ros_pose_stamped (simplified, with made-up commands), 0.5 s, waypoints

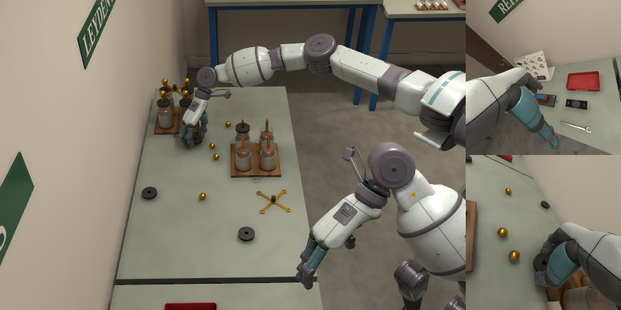R 507 -955 26, 0 0 -100, 98 19 0, 47, tips 21 23 153, 30 91 154, 5 92 154. L 777 -31 401, 0 0 -100, -100 0 0, 119, tips 22 14 152, 30 -130 154, 6 -130 154. Base. Camera 1322 352 1243, -46 -60 -65, -79 62 -1
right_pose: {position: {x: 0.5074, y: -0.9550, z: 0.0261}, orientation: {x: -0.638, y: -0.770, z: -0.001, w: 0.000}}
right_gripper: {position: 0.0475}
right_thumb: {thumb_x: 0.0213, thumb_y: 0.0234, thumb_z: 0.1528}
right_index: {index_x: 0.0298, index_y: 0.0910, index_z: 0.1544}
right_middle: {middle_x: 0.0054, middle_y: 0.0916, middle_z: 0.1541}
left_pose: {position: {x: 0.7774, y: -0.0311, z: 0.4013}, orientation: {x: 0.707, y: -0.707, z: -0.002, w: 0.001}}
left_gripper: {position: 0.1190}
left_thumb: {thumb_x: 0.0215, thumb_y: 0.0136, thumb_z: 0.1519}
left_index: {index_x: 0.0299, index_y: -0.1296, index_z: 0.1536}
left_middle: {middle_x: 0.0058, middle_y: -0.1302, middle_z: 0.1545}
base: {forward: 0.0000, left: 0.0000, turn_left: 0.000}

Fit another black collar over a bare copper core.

right_pose: {position: {x: 0.4877, y: -0.9301, z: 0.1221}, orientation: {x: -0.637, y: -0.771, z: -0.001, w: 0.000}}
right_gripper: {position: 0.0325}
right_thumb: {thumb_x: 0.0222, thumb_y: 0.0367, thumb_z: 0.1502}
right_index: {index_x: 0.0296, index_y: 0.0817, index_z: 0.1526}
right_middle: {middle_x: 0.0057, middle_y: 0.0877, middle_z: 0.1531}
left_pose: {position: {x: 0.7772, y: -0.0310, z: 0.4015}, orientation: {x: 0.707, y: -0.707, z: -0.001, w: 0.001}}
base: {forward: 0.0000, left: -0.0001, turn_left: 0.000}
